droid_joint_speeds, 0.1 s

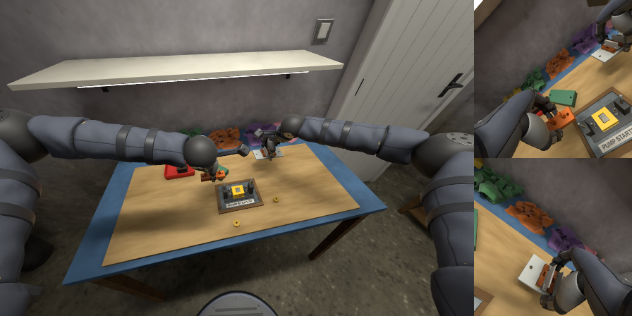R joints 93 38 -102 90 62 -54 54, 648 -155 111, 1 0 -100, 99 17 1, 53, tips 15 13 125, 23 80 125, 6 81 125, -10 43 56, -22 41 51. L joints 102 29 -105 119 58 -84 104, 499 70 147, 1 0 -100, -99 -16 -1, 23, tips 15 -27 124, 23 -65 125, 6 -65 125, -10 -42 56, -22 -41 51. Torso joints 650. Base. Head -2 43. Camera 133 -2 567, 73 -2 -69, -3 -100 0

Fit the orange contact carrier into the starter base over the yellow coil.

[-0.01, 0.00, -0.01, 0.02, -0.04, 0.00, 0.03, 0.61, 0.000, 0.000, 0.000, 0.000, 0.000, 0.000, 0.000, 0.000, 0.000, 0.000, 0.000, 0.000, 0.000, 0.000, 0.000, -0.02, -0.59, 0.08, -0.37, 0.11, -0.05, 0.22, 0.92, 0.000, 0.000, 0.000, 0.000, 0.000, 0.000, 0.000, 0.000, 0.000, 0.000, 0.000, 0.000, 0.000, 0.000, 0.000, 0.014, 0.000, 0.000, 0.00, 0.00, 0.00]
